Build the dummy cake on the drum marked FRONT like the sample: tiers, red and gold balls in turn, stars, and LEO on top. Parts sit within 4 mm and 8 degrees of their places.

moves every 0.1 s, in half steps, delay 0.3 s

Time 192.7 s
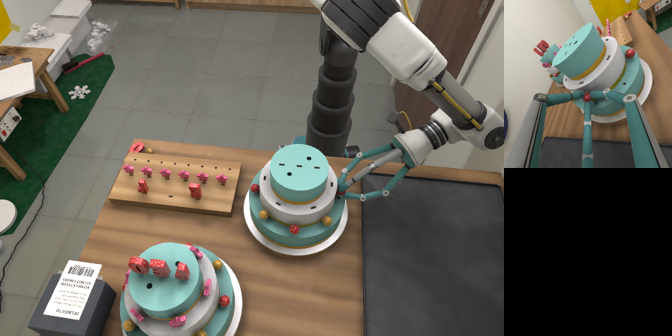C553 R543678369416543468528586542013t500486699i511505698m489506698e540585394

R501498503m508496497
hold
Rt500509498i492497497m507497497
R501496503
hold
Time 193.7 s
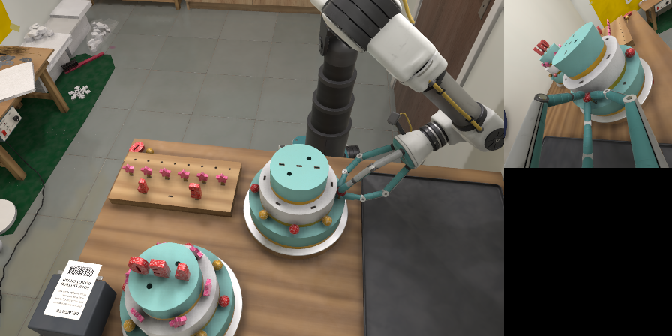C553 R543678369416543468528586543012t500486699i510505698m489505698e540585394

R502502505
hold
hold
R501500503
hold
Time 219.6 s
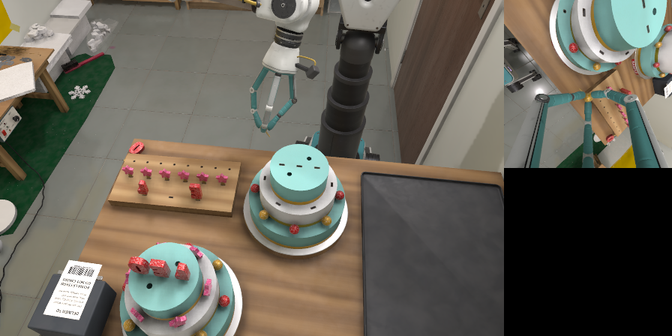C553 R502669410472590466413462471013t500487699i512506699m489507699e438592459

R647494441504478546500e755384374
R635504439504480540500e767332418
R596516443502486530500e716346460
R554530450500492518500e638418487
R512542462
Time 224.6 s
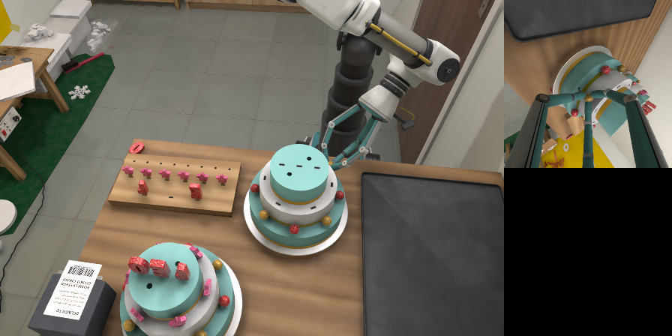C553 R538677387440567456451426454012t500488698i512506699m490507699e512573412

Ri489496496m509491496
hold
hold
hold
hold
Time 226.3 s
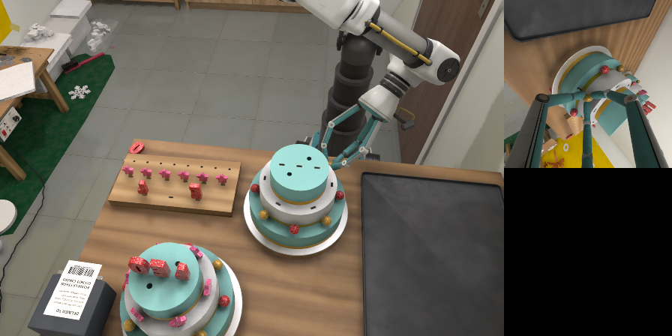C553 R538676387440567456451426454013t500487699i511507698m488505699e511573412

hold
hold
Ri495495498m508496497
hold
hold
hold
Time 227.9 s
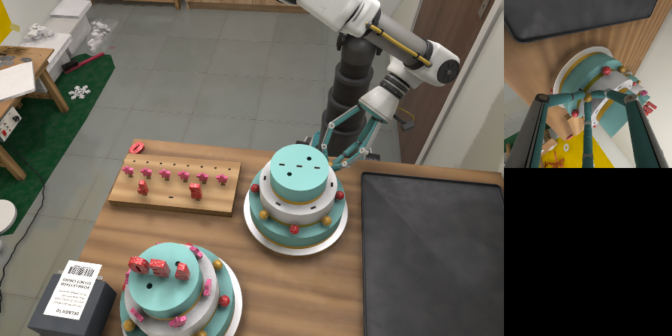C553 R538677387440567456451426454013t500487699i512506699m489506699e512574412

R502502500
R504502500m510493496
R504504502t500508497i491494496
R502504502
R502506502m510493496
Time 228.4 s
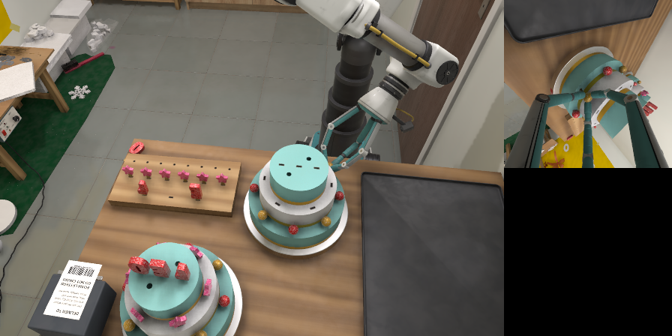C553 R538678387440567456451426454013t500487699i511506699m489506699e512574412

R502506502
R502506502
hold
hold
hold
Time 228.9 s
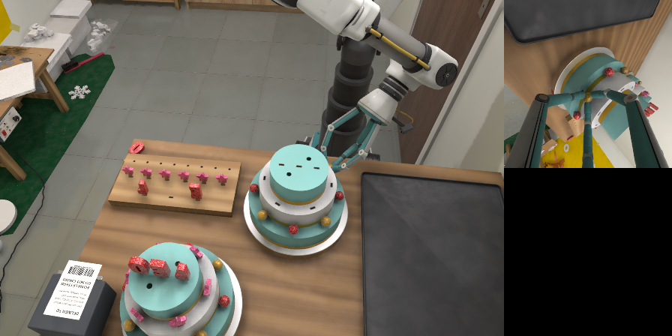C553 R538679387440567456451426454012t500487699i511506698m489506699e512575412

hold
hold
hold
hold
hold
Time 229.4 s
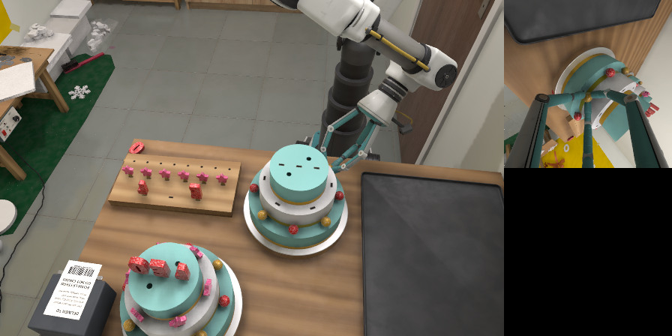C553 R538680387440567456451426454012t500487699i511506698m489506699e512575411

hold
Rt500506498i494496497m507495497
Rt500502499i498499499m502498499
Rt500499500i501500500m499500500
Rt500499500i501501500m499501500
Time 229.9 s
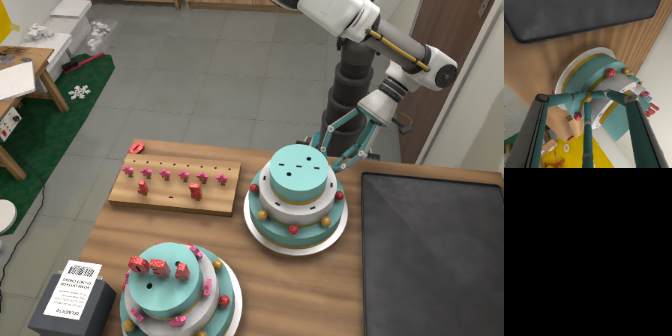C553 R538680388440567456451426454012t500487699i511506698m489506699e512575411

Rt500498500i502501500m498501500
Rt500498500i502501500m498501500
Rt500496500i503501500m497501500
Ri502501500m497501500
Rm497502500
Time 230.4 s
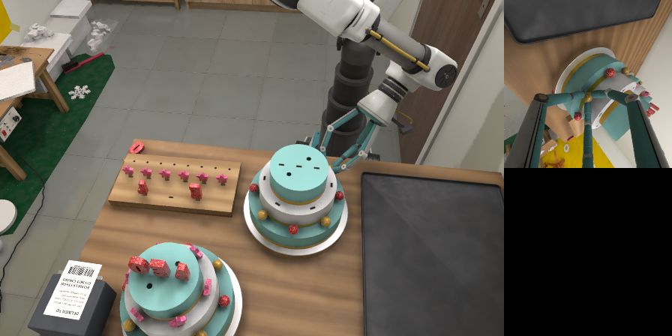C553 R538680387440567456451426454017t500485699i513507698m487507699e512575411

Ri501501501
Rt500499501i501501501
Ri501501501
R504498502
R506494504
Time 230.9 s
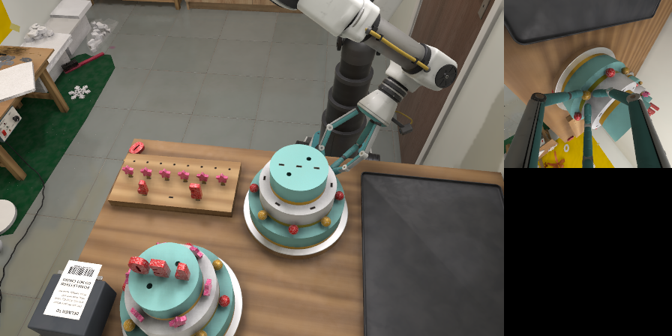C553 R538680387440567456451426454024t500481699i516508699m483509699e512575411

R512488508
R524474518
R530462528498502498500
R520458542496506492500
R494462554496514482500
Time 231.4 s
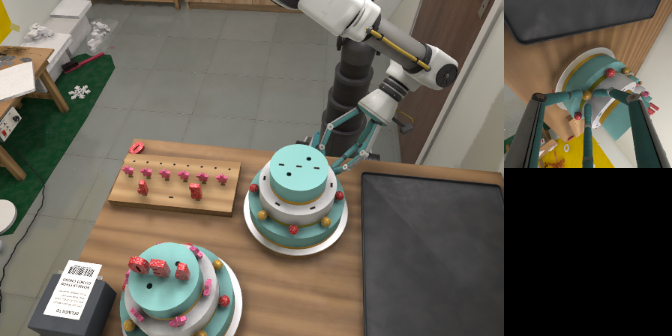C553 R538680388440567456451426454026t500480700i517509700m483510699e513575412

R445476568492530464500
R401488575490544450500
R371500573490554442500
R357508565493560440500e259492614
R354508549494562442500e261498650
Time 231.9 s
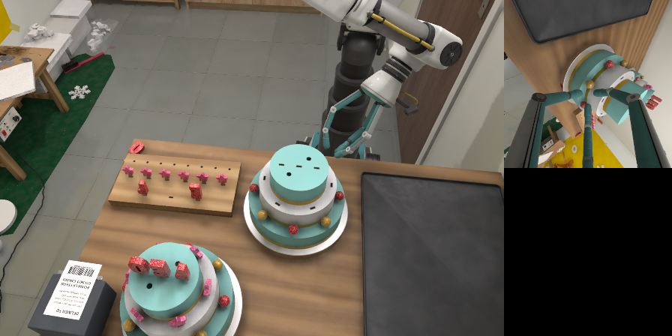C553 R539673396444572459441430459026t500480700i517509700m483510699e507571413

R354506531496564446500
R352500503500566448500
R346496471504572448500
R347492439508576448500
R349492415512578450500
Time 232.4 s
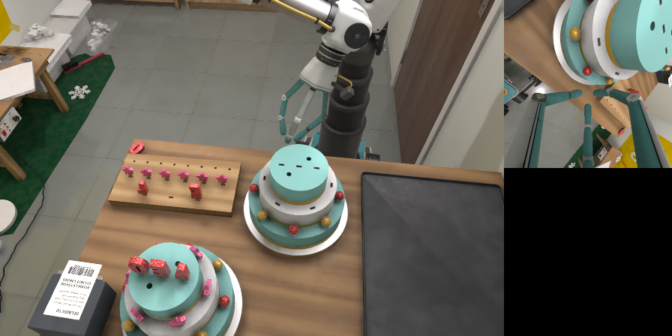C553 R515675408461588472410457490026t500480700i517509700m483510699e460570437

R363502405514574456500e459546568
R381518405516566464500e486540516
R413536423512550476500e498532492
R446550450508532486500
R474546476
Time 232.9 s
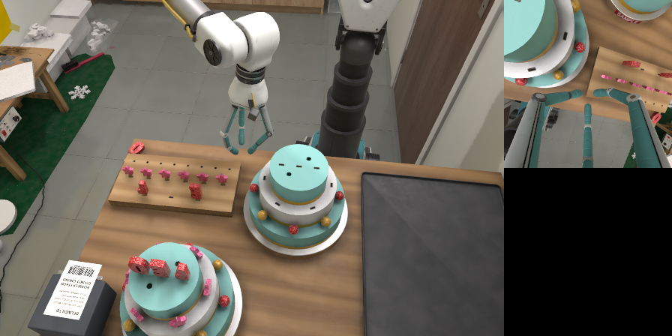C553 R483676399489599493410493543026t500480700i517509700m483510699e435580468

R490528490
hold
hold
hold
hold
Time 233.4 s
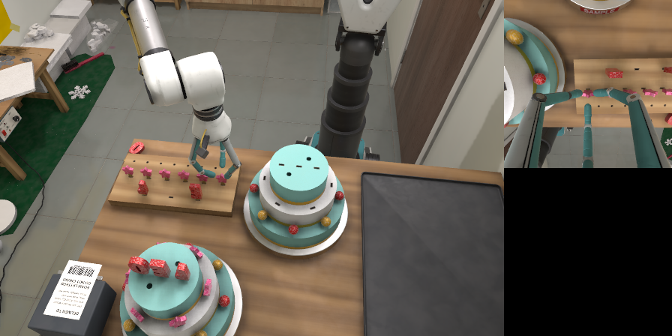C553 R471684389500600501422500562026t500480700i517509700m483510699e435585465

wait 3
R504506504494498500500
R506516508488494500500
R506526508488494500500
R504528506490496500500
R504524502
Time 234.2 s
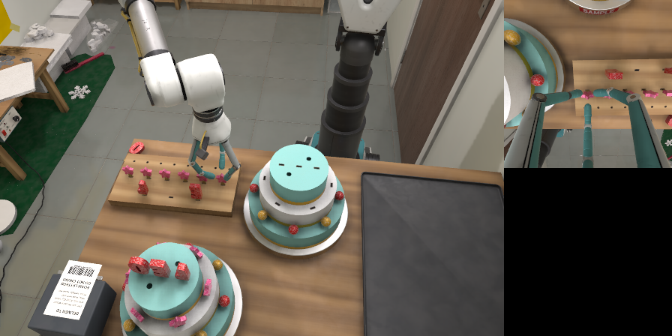C553 R471685388500600500422500562026t500480700i517509700m483510699e435586466

R502518500
R502508502
R502502502
hold
hold
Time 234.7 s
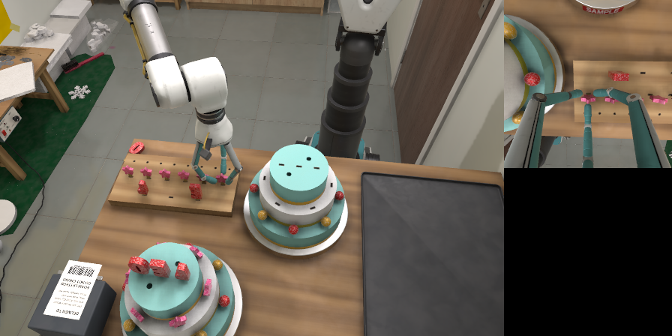C553 R471690389500600494420504560026t500480700i517509700m483510699e434588468

Rt500504500i497499500m502499500
Rt500506500i495498500m504498500
Rt500506500i495498500m504498500
Rt500506500i495497500m504498500
Rt500506500i496497500m504498500
Rt500506500i496497500m504498500
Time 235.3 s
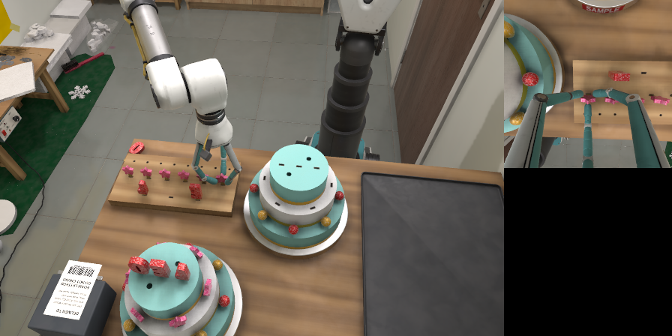C553 R471691389500600494420504560021t500484700i515509700m484509699e434589468

Rt500501499i495497500m504497500
Ri495498500m500499500
Ri495497499
Rt500501500i498499499m503499499
Rt500506499i493497497m509496497
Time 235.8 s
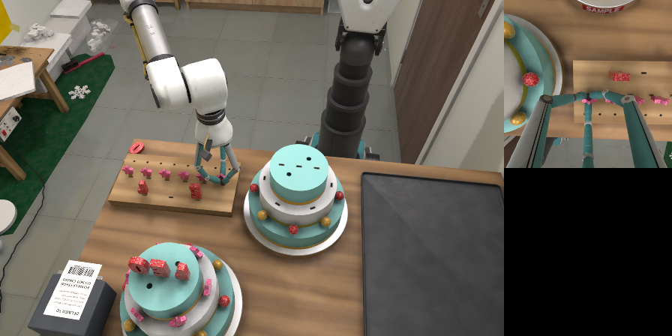C553 R471691389500600494420504560009t500491700i509504700m489507700e434588468

Rt500508498i491496496m511494496
R504496502
R502484502i491496497m511493496
R502470502
R502450504i492497497
